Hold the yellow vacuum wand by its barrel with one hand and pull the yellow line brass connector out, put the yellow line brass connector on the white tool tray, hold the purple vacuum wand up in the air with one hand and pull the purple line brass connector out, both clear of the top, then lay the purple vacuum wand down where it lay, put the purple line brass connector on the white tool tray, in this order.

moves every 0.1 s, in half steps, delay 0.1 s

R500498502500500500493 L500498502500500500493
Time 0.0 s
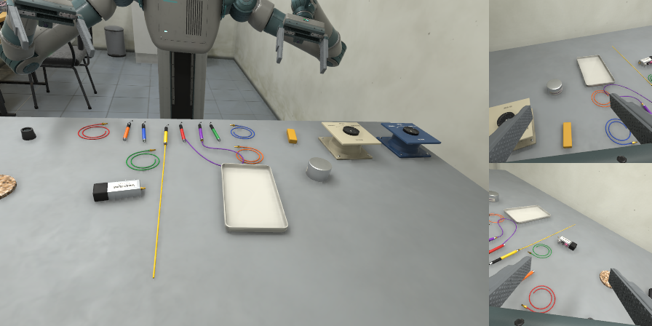C534 R392550430554545429427482434128e309584508 L548548463497555417400491498128e602555569

R508504500504500498500 L486504495504500500500
R522514499510502496493 L467514483510498500487
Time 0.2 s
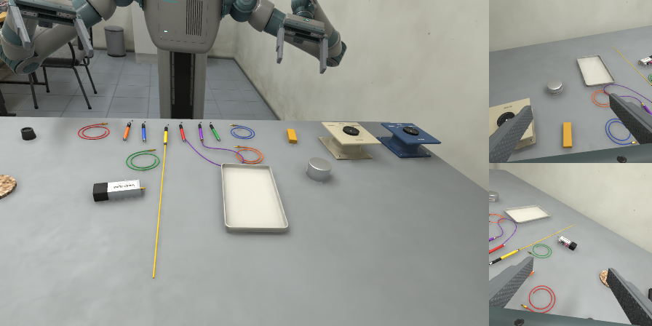C534 R392550430554546429427483434121e309584508 L548548462497556417400491498121e602555568

R540526496516502493500 L439528467518498501500
R558538494524504489500 L416538452526498501500
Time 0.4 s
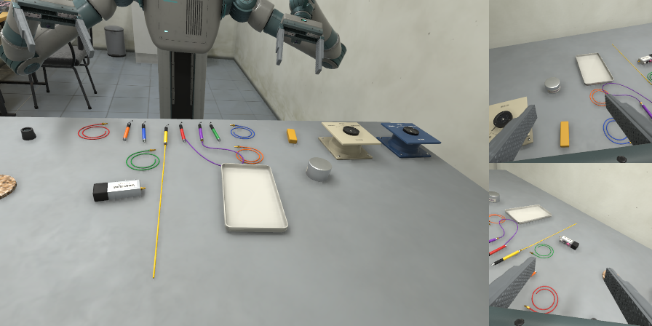C534 R395552430554548431426487434114e312584505 L544550460497559419401490497113e599558559

R572544495528504489493 L398542444532496499493
R582544497532506489500 L388540441536496500500e422488311
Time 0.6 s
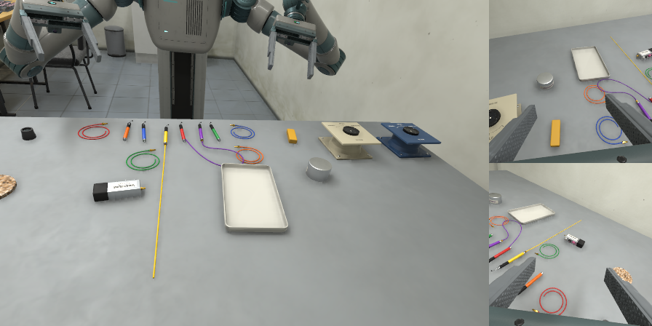C534 R401556429555551434425495434107e317586501 L536554455497566425401490495106e593561543

R588544502534506491493 L384540441536496500493e425452331
R592542506534508493500 L384538443536496500500e434426355
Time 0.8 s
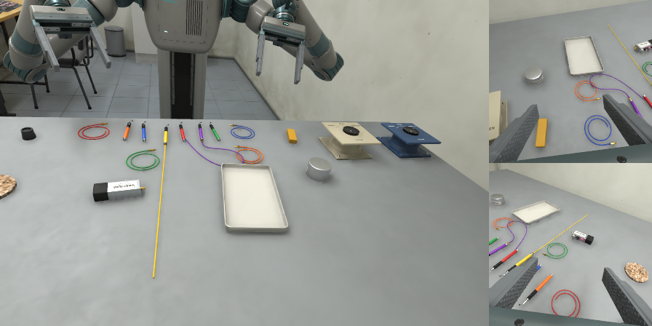C534 R409560428555556438424504435100e323587496 L526558449498574433401491492099e587558527

R594540510532508497492 L384538443536496500493e432416367
R596540512532510499500 L386536441538496502500e427410379
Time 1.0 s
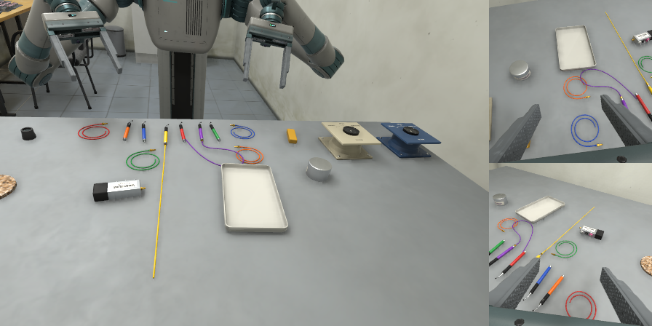C534 R417564429554562443422511438092e331588490 L516562444500581441401492490092e581551515

R595538516530512503493e579484435 L384536441538496502493e421408387
R595538520530514505500e561462435 L384536441540496502500e412406396
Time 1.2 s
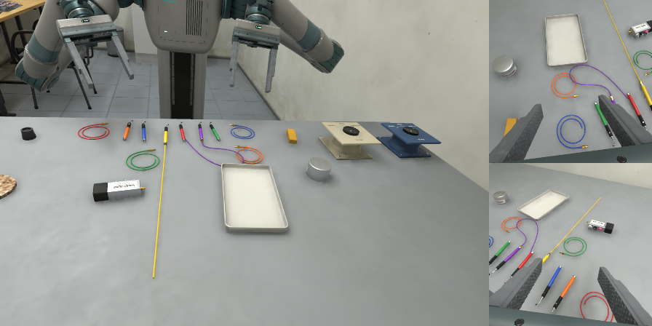C534 R425568430552567447420517442085e339588485 L506565439500587451401493488085e574543505

R591540522528516509493e549448432 L386538443540496502493e400422402
R587542524524518511500e555444434 L384538445540496504500e388434407
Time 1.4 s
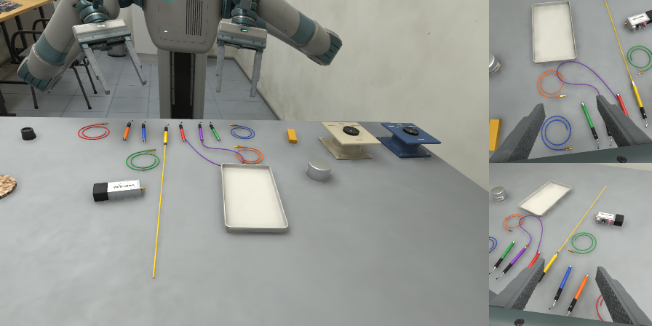C534 R433571431548572451417519447078e344583479 L497568434501592462401495486078e566535496

R581546523519522515493e561444437 L386542445542496504493e374452415
R575548525515524517500e567442441 L386544445542494504500e359472418
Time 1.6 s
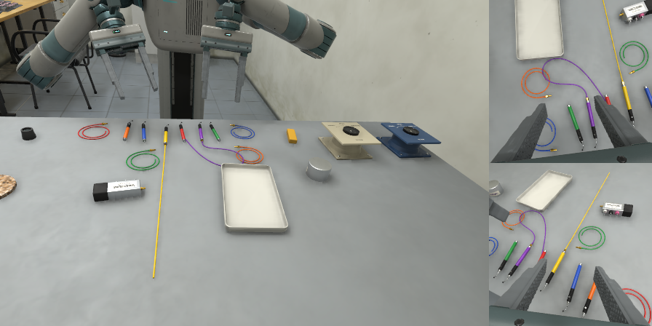C534 R440575433542577453413519454071e349578473 L487572429501597474401497484071e556530489

R563550523511526520493e566442445 L388550445542494504493
R553552518505526520500e564444453 L390556447538496504500
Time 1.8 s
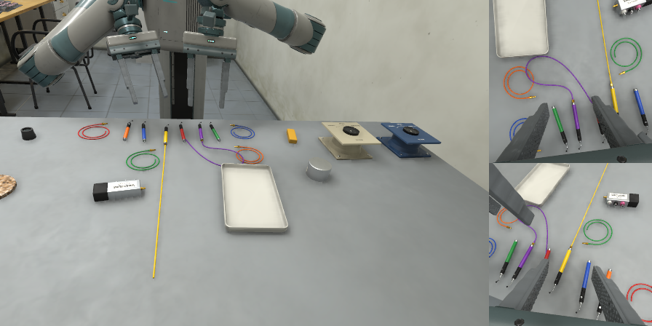C534 R446580435534581453409515461064e355574468 L478576424501599487402499482064e543528482

R540550512499526520493e558450460 L398564450528496503493
R528546507495524518500e549456468 L410568454516498503500
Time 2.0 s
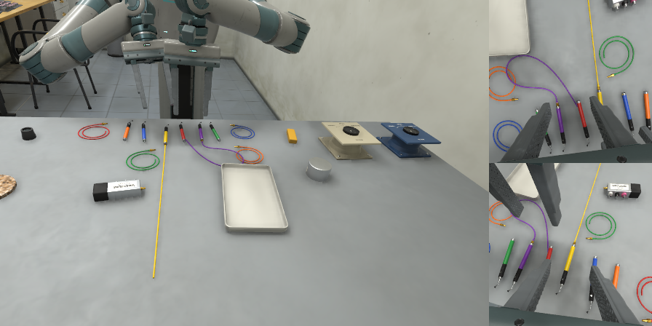C534 R450584436525583451405509469057e360569464 L469581419501600498402501480057e530529477

R518538505493522516493e541466476 L426566461506500502493
R510530502493516512500e531474483 L445558470
